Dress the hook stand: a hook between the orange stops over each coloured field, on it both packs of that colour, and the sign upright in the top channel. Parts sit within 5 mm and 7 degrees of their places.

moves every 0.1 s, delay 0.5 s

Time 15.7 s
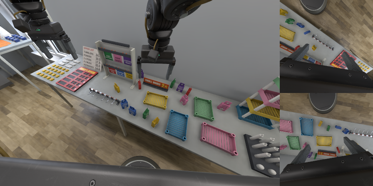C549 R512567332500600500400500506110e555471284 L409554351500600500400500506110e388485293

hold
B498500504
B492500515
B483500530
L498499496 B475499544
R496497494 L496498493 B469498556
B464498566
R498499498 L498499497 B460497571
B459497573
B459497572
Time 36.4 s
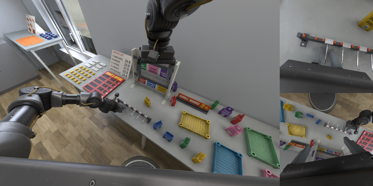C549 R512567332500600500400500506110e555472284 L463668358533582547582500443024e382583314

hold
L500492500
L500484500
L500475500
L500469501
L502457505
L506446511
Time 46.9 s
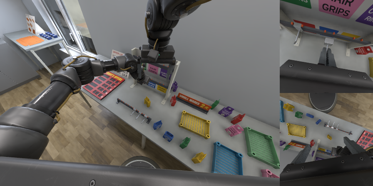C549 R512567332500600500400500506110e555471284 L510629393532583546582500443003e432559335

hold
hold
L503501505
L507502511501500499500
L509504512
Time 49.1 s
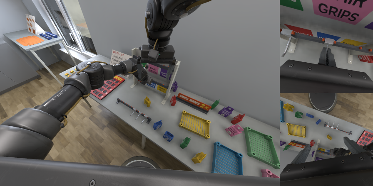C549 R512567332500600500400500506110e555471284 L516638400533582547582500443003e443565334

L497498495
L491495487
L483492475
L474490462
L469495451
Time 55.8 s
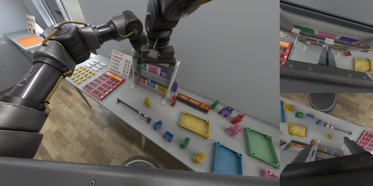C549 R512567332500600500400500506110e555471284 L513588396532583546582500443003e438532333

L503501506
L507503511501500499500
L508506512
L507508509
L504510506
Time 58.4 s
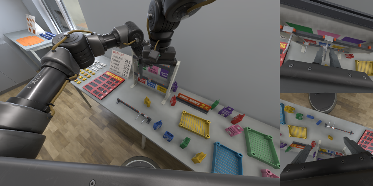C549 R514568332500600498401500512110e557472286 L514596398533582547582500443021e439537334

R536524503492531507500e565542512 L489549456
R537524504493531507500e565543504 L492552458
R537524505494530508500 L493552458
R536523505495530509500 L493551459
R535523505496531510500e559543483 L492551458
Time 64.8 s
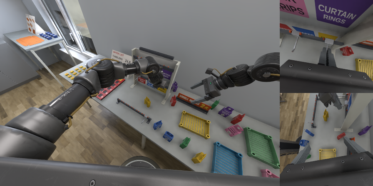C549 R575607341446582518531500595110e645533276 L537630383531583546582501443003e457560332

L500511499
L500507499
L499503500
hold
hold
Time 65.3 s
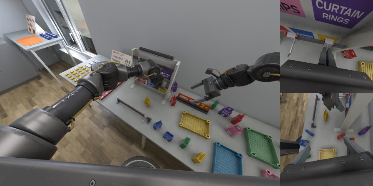C549 R575607341446582518531500595110e645533276 L538635385531582548582502443003e460563331

hold
L500500500500500500518
hold
hold
hold
hold
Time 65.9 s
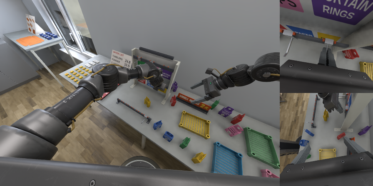C549 R575607341445582518531500595110e645533276 L538638385531582548582502443003e460565330

hold
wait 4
L499499498
L494496491
L487493482
L478491469
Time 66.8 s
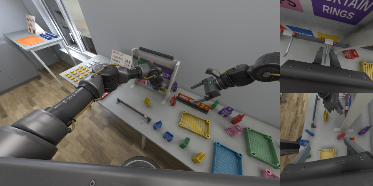C549 R575607341445582518531500595110e645533276 L538638385531582548582502443021e460565330

L471492457e461495509
L467500448
L465510443500500500503
L466518440
L466521440499500499500
L467523440
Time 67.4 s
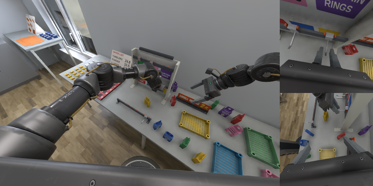C549 R575607341445582518531500595110e644533276 L534635378531582548582502443021e453564332

L468525442e492512499
L471532447500500500500e501511498
L476538457e500520496
L484536471499500500500e494529492
L491528486e488529490
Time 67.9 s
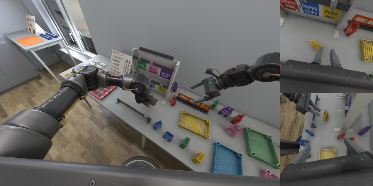C549 R575607341445582518531500595110e645533276 L517640351532582548582502443024e437569334

L496518495e489522492
L499510499
hold
hold
hold
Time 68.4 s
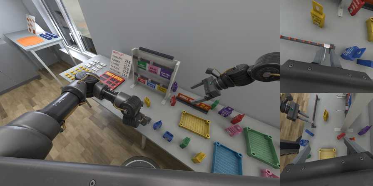C549 R575607341445582518531500595110e644533276 L505654328533581548582501443024e433578332

hold
L501507501
L503514502
L503519503
L503518503
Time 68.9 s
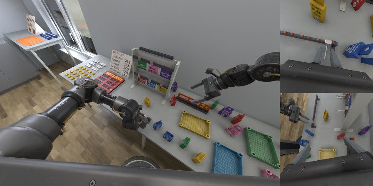C549 R575607341445582518531500595110e645533276 L504660327533582547582500443024e430584330

L501513502
L501507501500500500475
L500503501
hold
hold
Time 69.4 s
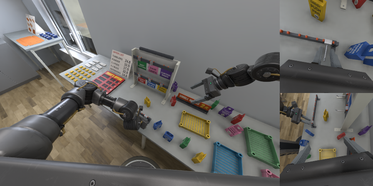C549 R575607341445582518531500595110e645533276 L505664328533582547582500443024e429587328

hold
hold
hold
hold
R507502500500506500460 L500492500
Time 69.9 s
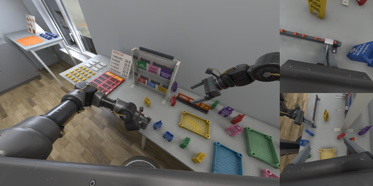C549 R575607341445582518531500595110e645533276 L505668329532582547582501443004e428589328

R517506501500512500460 L500484499
R531511501500521500461 L500476499
R542515501500528500500 L501469500
R549517501500532500500 L503457504e521461514
R551517501500533500500 L507445510e531430519
R552518501500534500500 L511441520e527419517
R553518501500534500500 L516443528e515431510
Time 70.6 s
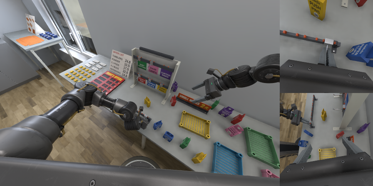C549 R578608341447582522538500592093e646534274 L505665328533582547582500443003e429588328

R552518501500534499500 L519447534e504448503
R551517501500534499500 L520447537499500500500
R551517500500534499500 L521448538
R552518499500533500500 L521449538
R552518498500533500500 L522449538
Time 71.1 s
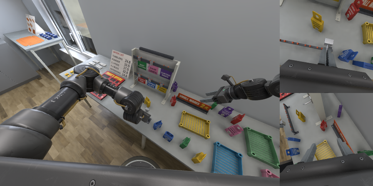C549 R600616342465582546579500561069e653542258 L508643332533582548582501443003e438565334

R553518497500534500500 L522448538
R552517497500534499500 L522449538500500500500
R552518497500533499500 L521451539
R550520497500533499500 L522458540
R547521497500531500500 L523466539
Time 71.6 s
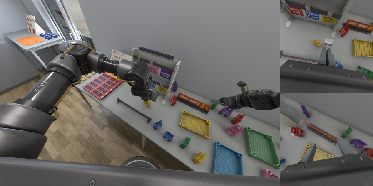C549 R626625342495582557600500508069e656548250 L518618350532583546582500443003e440543335

R534521497500523500500 L520479530
R522519498500515499500 L514489522
R510513499500507499500 L507497512
R503507499 L502499506
hold
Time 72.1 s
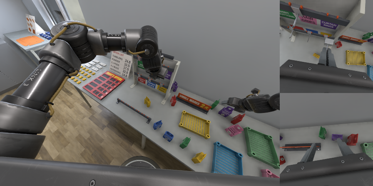C549 R652634341527582550588500452069e655550254 L528594369532583546582500443003e446529332

L500500500
hold
hold
hold
hold
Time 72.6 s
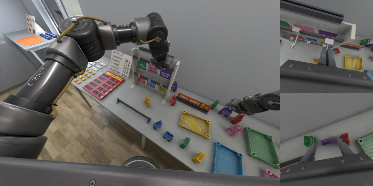C549 R663642340539582542574500433069e653551260 L535588379532583546582500443003e454527330

hold
hold
R501509502 L503501506
R502519505 L507502512500499499500
R504531506e495515513 L509504514
R505536507e495519513 L507506512
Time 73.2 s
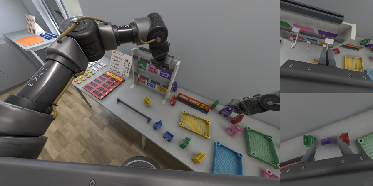C549 R663642340539582542574500433069e653552260 L535588379532583546582500443003e455527330

R504532505 L505509507
R502522503 L501511503
R501511502 L499512500
R501506501 L499512499
L499511499
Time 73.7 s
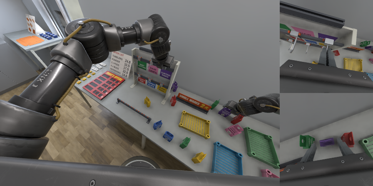C549 R664651342539582542574500433069e652555263 L537589383532582546583499444003e458529329

L499507499
L499503499
hold
hold
hold
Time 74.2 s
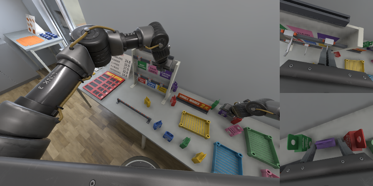C549 R665660343539582542574500433069e650560268 L538595385532582547583499444003e459532330

hold
R499499499
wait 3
R499499500500501500482 L499500499499500500518
hold
R499499500500500500500
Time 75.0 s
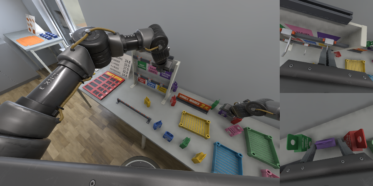C549 R665660343539582542574500433069e650560267 L538596385532582547583500444003e459534330

hold
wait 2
R500494500 L497498496
R500485500 L492495488501500500500
R497470500 L484493478
R493456500 L475493468501501499500
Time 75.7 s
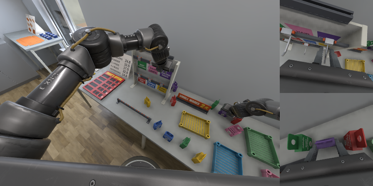C549 R665660343539582542574500432053e650560268 L538597385532583546583499444021e459534330

R482451502500499500500 L470504467503503498500
R466458505 L470522474506507496500
R450468509499499500500e493486520 L472541483508510494540
R440477512499498500500e489486533 L474553489509511492540
R435481513e482487541 L474558490509512491540
R434482512500498500500e478487546 L473559489510513490532
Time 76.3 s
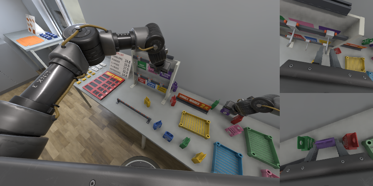C549 R664650343539582542574500432053e651556264 L533595377533582547582500443021e450532332

R434481511 L475557489509512490500
R434481511500498500500e465482553 L476556490508511491500
R434482511e456474556 L481548493507509492500
R435483511499498500500e447464555 L488536496505506495500
R434483511e439459552 L494522499503503497500
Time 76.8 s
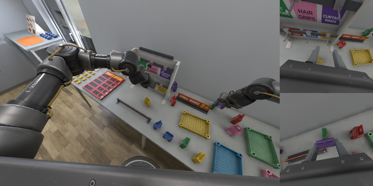C549 R640634347537582543576500435053e648549272 L519614368548571551572500431051e424550335

R435482511500498500500e435461545 L498512499
R435481510500498500500e432464538 L499505500
R435481510e429465531
R435482511500499500500e430470524
R435482511500498500500e434477518 L500500500
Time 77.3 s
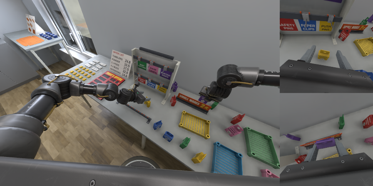C549 R608625353536582545578500437053e630538298 L509639363565558549560500420068e403577327

R434482511e434476511
R435482510499498500500e436478506
R435481511500498500500
R436481511500498500500
R440482514500498501500e444488496
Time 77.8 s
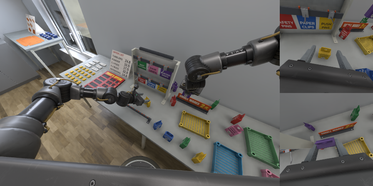C549 R576616358535582546579500439053e597521316 L509642363566556549559500420068e402580326

R449485518500498501500e450488493
R466488520
R485492520500499500500
R499496517
R505499511
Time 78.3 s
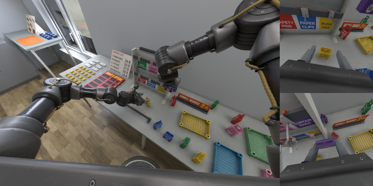C549 R544607364534582546581500441053e566512320 L509642363566556549559500420068e402580326

R504500505
hold
hold
hold
hold
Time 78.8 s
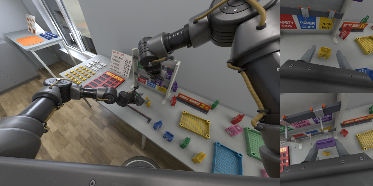C549 R530602373533582547582500443053e551510318 L509642363566556549559500420068e402580326

hold
hold
R503500504501500500500 L503509501
R507501508 L506519503500500499500
R509503511 L509531505
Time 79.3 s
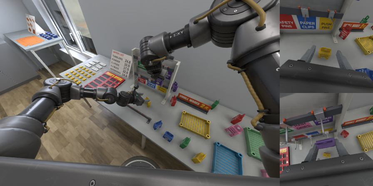C549 R530602374533582547582500443053e552511318 L509642363566556549559500420068e402580326

R510504512 L511536507
R510504513 L509532506
R511504514 L506524504
R511503515 L503514502
R510502515 L502508500
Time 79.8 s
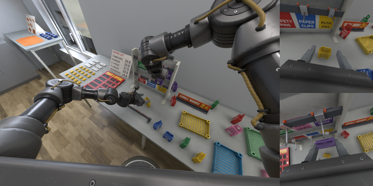C549 R532602376533582547582500443053e553511319 L510645364567556549559500420068e404583326

R508502512e508509504
R505502507e507509504
Re504507503
hold
hold
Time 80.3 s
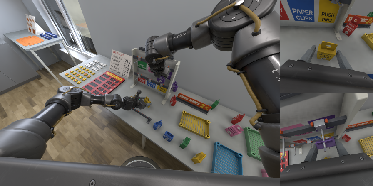C549 R536604382532582547582500443053e555514320 L514659366567556549559500419068e410592323

hold
hold
hold
hold
R501501500
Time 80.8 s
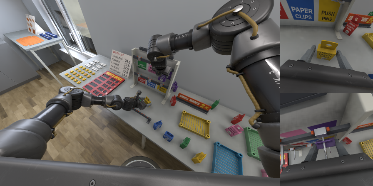C549 R539605386533582547582500443053e558517321 L514659366567556549559500420068e410592323

hold
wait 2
R500500499500500500513 L500500500501500500482
hold
L500500500500500500500
hold
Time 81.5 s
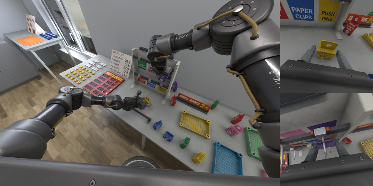C549 R539605386533582548582500443053e558517321 L514659366567556549559500420068e410592323

R497499496 L500495500
R491498488 L500486499
R487497477500499500500 L501472499500499500500
R485496466500498500500 L504458499500498500500
R497499464500496500500 L510457500500493500500e505477511
R519504469500492500500 L518469501500487500500e520487510
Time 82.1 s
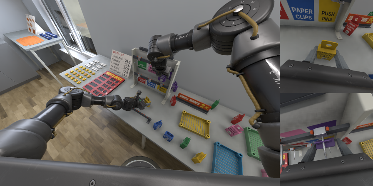C549 R539605385533582548582500443066e558517321 L514659367567556549559500420053e410592323

R541510477500489500503 L528487505500482500500
R557513482500486500500 L537498513500480500500
R563516482499484500500e583509489 L535503517500483500500
R564515481499484500500e593519482 L525502516500489500500
R563515480500484500500e600531472 L513500512
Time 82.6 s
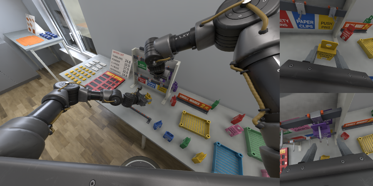C549 R535604374531582549584500446066e559513320 L516645367565555552563500422053e410585326

R562514481500484500500e599533459 L506499508
R563514481500484500500e594535446 L503500504
R564514481500484500500e591542432
R564514480500484500500
R564515480500484500500
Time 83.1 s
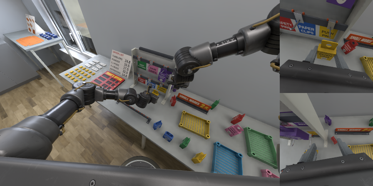C549 R559610364519582554594500467069e592515315 L529643372549556567581500442053e429588328

R563514480500484500500
R563513480501484499500
R563514480501483499500
R562514481500483500500
R563515480500483500500
